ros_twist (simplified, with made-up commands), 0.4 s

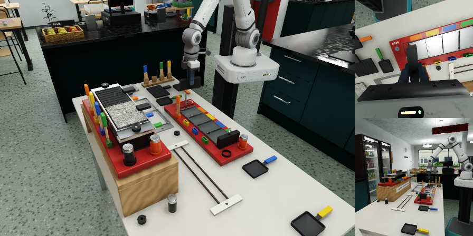R 308 -411 205, 0 0 -100, 99 14 0, 21. Base. Camera 1371 -705 719, -81 17 -56, 21 98 0

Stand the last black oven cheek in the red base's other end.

twist: {linear: {x: -0.074, y: -0.037, z: -0.070}, angular: {x: 0.01, y: -0.01, z: 0.36}}
gripper: {position: 0.000}
cmd_vel: {linear: {x: 0.000, y: 0.000}, angular: {z: 0.000}}
